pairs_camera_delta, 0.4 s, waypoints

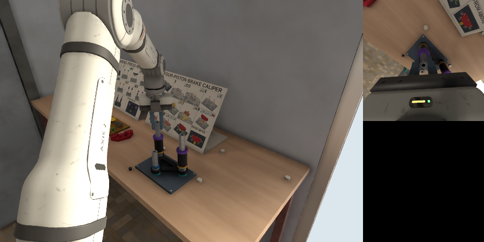R -89 17 843, 1 88 47, 100 -5 6, 18. Base. Camera 571, -1 -88 -47

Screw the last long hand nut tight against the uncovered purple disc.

position x=+1 y=+0 z=-3 rotation rx=-0.1 ry=+0.0 rz=+0.0 grip=+15 | base forward=+0 left=+0 turn_left=+0.0
